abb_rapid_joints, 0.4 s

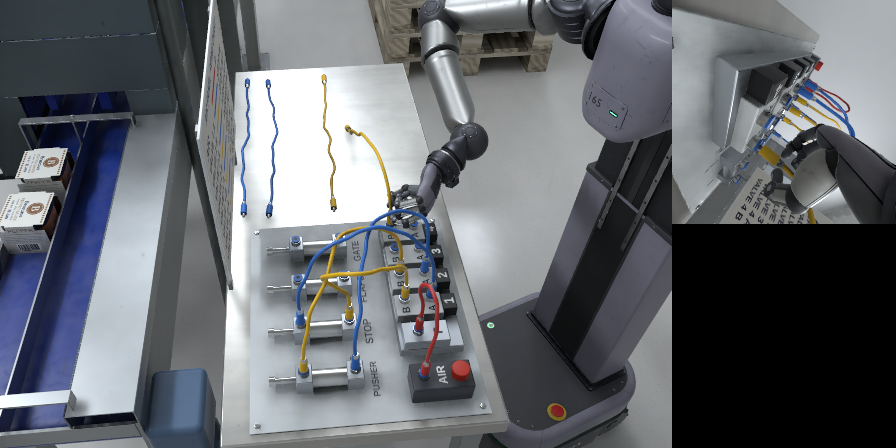R joints 56 59 83 128 -27 57 -159, 481 -91 89, 86 -35 -37, 37 93 0, 9, tips 14 24 90, 15 54 91, 5 37 60, -8 34 54. Torso joints 847. Base. Camera 892 588 893, -29 -62 -73, -91 42 -1
MoveAbsJ [56.4,58.7,82.6,128.4,-27.1,56.6,-158.7], vmax, fine, tool0;
g_MoveTo 8.6;
Set_thumb [14.0,24.4,90.4];
Set_index [15.1,54.1,91.1];
Set_middle [5.3,37.1,60.1];
Set_ring [-8.4,33.9,54.1];
Set_torso [846.6];
Set_base [0.0,0.0,0.0];

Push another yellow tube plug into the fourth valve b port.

MoveAbsJ [56.4,58.8,82.6,128.3,-27.2,56.4,-158.5], vmax, fine, tool0;
g_MoveTo 1.3;
Set_thumb [14.0,29.4,90.3];
Set_index [15.1,50.1,91.1];
Set_middle [5.3,36.6,62.5];
Set_ring [-8.4,33.4,55.3];
Set_base [0.0,0.1,0.0];
